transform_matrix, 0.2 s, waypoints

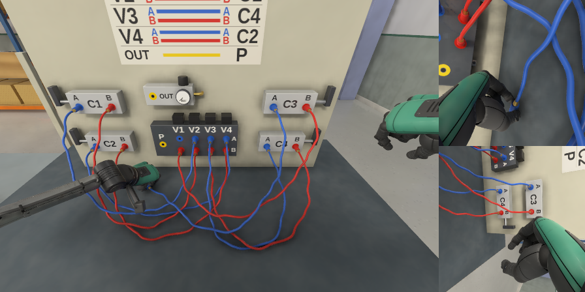R 426 -344 301, 37 -48 -79, 80 60 0, 11, tips 15 29 124, 15 65 126, 7 43 74, -10 41 66, -22 39 60. L 609 257 15, 34 35 -87, -75 66 -3, 0, tips 14 -37 124, 15 -60 126, 6 -44 71, -9 -40 63, -21 -39 57. Base. Head 0 28. Camera 133 0 498, 84 0 -54, 0 -100 0
right matrix: -0.478 0.798 0.366 0.426 0.634 0.603 -0.484 -0.344 -0.607 0.001 -0.795 0.301; gripper: 0.011; thumb: 0.015 0.029 0.124; index: 0.015 0.065 0.126; middle: 0.007 0.043 0.074; ring: -0.010 0.041 0.066; little: -0.022 0.039 0.060
left matrix: -0.570 -0.747 0.344 0.609 -0.659 0.665 0.352 0.257 -0.491 -0.026 -0.871 0.015; gripper: 0.000; thumb: 0.014 -0.037 0.124; index: 0.015 -0.060 0.126; middle: 0.006 -0.044 0.071; ring: -0.009 -0.040 0.063; little: -0.021 -0.039 0.057
base: 0.000 0.000 0.000
head: 0.001 0.481

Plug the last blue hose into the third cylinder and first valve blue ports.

right matrix: -0.478 0.798 0.366 0.426 0.634 0.602 -0.485 -0.343 -0.607 0.000 -0.794 0.301; gripper: 0.010; index: 0.015 0.065 0.125; middle: 0.007 0.043 0.073; little: -0.021 0.039 0.059
left matrix: -0.573 -0.748 0.336 0.608 -0.658 0.664 0.355 0.258 -0.488 -0.017 -0.872 0.012; thumb: 0.020 -0.071 0.107; index: 0.023 -0.024 0.105; middle: 0.006 -0.044 0.069; ring: -0.009 -0.040 0.061; little: -0.020 -0.039 0.055
